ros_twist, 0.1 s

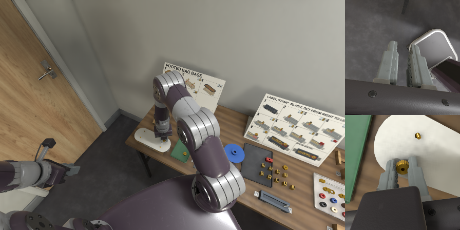R 433 -152 63, -1 0 -100, 26 96 0, 19. L 331 245 294, 30 -26 -92, -67 -74 -1, 18. Base. Head -23 53. Camera 11 -28 880, 56 -23 -80, -39 -92 0

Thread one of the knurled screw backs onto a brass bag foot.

right_twist: {linear: {x: -0.001, y: 0.005, z: -0.009}, angular: {x: 0.00, y: 0.01, z: 0.20}}
right_gripper: {position: 0.014}
left_twist: {linear: {x: 0.000, y: 0.000, z: 0.000}, angular: {x: 0.00, y: 0.00, z: 0.00}}
left_gripper: {position: 0.018}
cmd_vel: {linear: {x: 0.000, y: 0.000}, angular: {z: 0.00}}
head: {pan: 0.00, tilt: 0.00}
